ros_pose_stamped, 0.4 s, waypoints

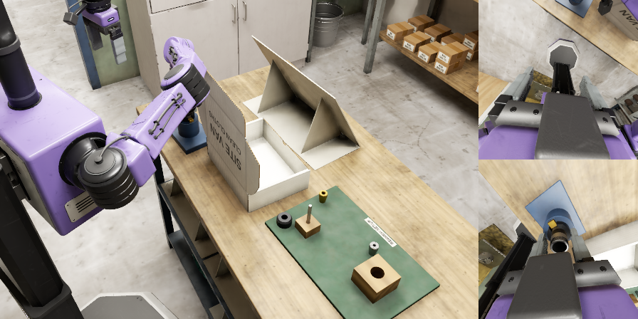R 541 91 119, 0 -1 -100, 81 -58 0, 48. L 336 127 406, 0 0 -100, 0 -100 0, 94. Base. Camera -209 -878 1056, 51 50 -70, 69 -73 -2
right_pose: {position: {x: 0.5406, y: 0.0915, z: 0.1192}, orientation: {x: 0.889, y: 0.457, z: -0.002, w: 0.002}}
right_gripper: {position: 0.0475}
left_pose: {position: {x: 0.3364, y: 0.1272, z: 0.4064}, orientation: {x: 1.000, y: 0.000, z: 0.000, w: 0.000}}
left_gripper: {position: 0.0940}
base: {forward: 0.0000, left: 0.0000, turn_left: 0.000}

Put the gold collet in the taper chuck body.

right_pose: {position: {x: 0.5311, y: 0.0940, z: 0.1788}, orientation: {x: 0.889, y: 0.457, z: -0.002, w: 0.002}}
left_pose: {position: {x: 0.3357, y: 0.1264, z: 0.4068}, orientation: {x: 1.000, y: 0.001, z: 0.000, w: 0.000}}
